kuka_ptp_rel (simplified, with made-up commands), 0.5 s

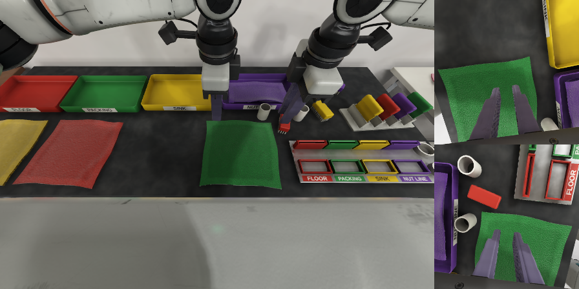R joints 106 47 -98 114 99 -88 -22, 422 -190 141, 6 0 -100, -100 4 -6, 22. L joints 98 14 -88 95 95 -93 -10, 429 1 143, 6 0 -100, 100 -4 6, 22. Torso joints 363. Base. Head 0 60. Camera 137 0 466, 50 0 -87, 0 -100 0

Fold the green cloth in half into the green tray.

R: PTP_REL {A1 0.93, A2 -1.12, A3 -0.85, A4 0.46, A5 3.16, A6 -0.41, A7 1.36}
L: PTP_REL {A1 -0.64, A2 1.28, A3 0.67, A4 1.55, A5 2.36, A6 -1.16, A7 0.19}
